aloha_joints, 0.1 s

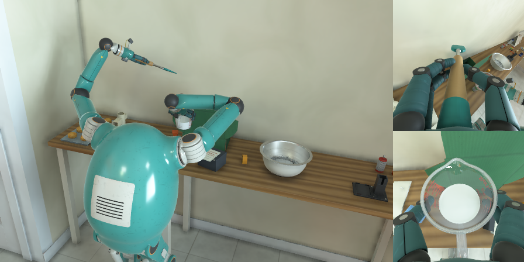R joints 119 51 -68 132 -118 102 11, 471 -42 253, 76 2 -65, 4 -100 0, 94, tips 0 -56 146, 12 57 147, -12 54 147. L joints 97 72 -11 93 -85 85 -70, 548 214 503, 65 -61 -46, -59 -78 22, 11, tips 0 15 145, 12 -14 146, -12 -13 146. Torso joints 433. Base. Camera -1139 -638 1027, 85 27 -45, 32 -95 3
[1.689, 1.253, -0.199, 1.628, -1.482, 1.481, -1.215, 0.09, 0.000, 0.015, 0.145, 0.012, -0.014, 0.146, -0.012, -0.013, 0.146, 2.070, 0.884, -1.182, 2.300, -2.065, 1.777, 0.195, 0.75, 0.000, -0.056, 0.146, 0.012, 0.057, 0.147, -0.012, 0.054, 0.147, 0.433, 0.000, 0.000, 0.000]

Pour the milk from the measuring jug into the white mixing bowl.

[1.687, 1.255, -0.197, 1.631, -1.482, 1.479, -1.215, 0.00, 0.000, -0.016, 0.127, 0.012, 0.016, 0.128, -0.012, 0.009, 0.136, 2.073, 0.884, -1.178, 2.300, -2.060, 1.779, 0.195, 0.63, 0.000, -0.020, 0.142, 0.012, 0.028, 0.146, -0.012, 0.025, 0.145, 0.433, -0.001, -0.005, 0.000]
